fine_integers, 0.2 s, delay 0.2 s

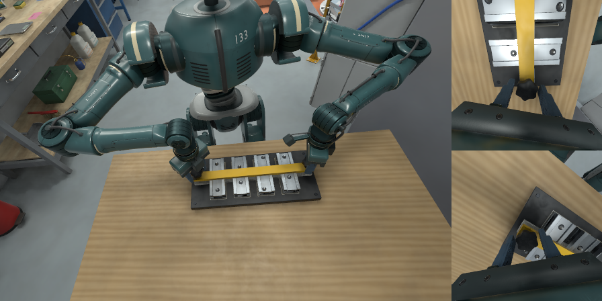R 324 -139 988, -1 0 -100, -62 79 1, 49. L 363 224 988, 0 -1 -100, -93 35 0, 49. Base. Camera 679 -38 1601, -57 1 -82, 15 98 -9
32381,-13887,98771,10260,-29612,-70,4851,36335,22404,98826,17812,-25816,115,4851,0,0,0

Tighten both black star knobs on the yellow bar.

32400,-13874,98789,10295,-29614,-58,2551,36344,22381,98772,17828,-25824,68,2551,-23,21,0
